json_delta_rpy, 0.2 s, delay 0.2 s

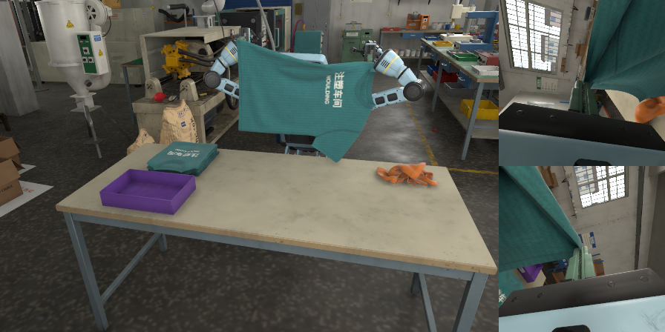R 302 -322 604, 100 0 6, -6 -1 100, 2. L 306 310 506, 99 -2 -14, -14 1 -99, 2. Base. Camera 2098 219 788, -87 -25 -43, -26 96 -3

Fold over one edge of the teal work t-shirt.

{"left": {"grip": 0.00}}
